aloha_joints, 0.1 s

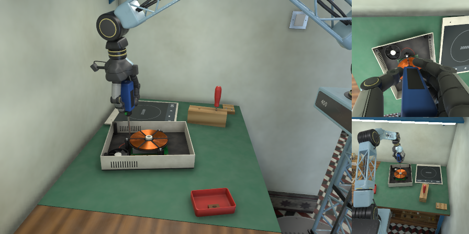R joints -6 53 -19 69 10 62 89, 881 -94 205, -5 -10 -99, -18 -98 11, 36, tips 0 -28 175, 30 14 173, 0 31 178, -30 29 178. Torso joints 562. Base. Camera 685 741 557, 0 -90 -43, -100 -2 4
[-0.105, 0.924, -0.338, 1.206, 0.181, 1.083, 1.555, 0.23, 0.000, -0.028, 0.175, 0.030, 0.014, 0.173, 0.000, 0.031, 0.178, -0.030, 0.029, 0.178, 0.562, 0.000, 0.000, 0.000]

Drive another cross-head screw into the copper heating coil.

[-0.108, 0.922, -0.340, 1.211, 0.185, 1.073, 1.565, 0.14, 0.000, -0.002, 0.165, 0.030, 0.013, 0.173, 0.000, 0.010, 0.171, -0.030, 0.010, 0.172, 0.562, 0.000, 0.000, 0.000]
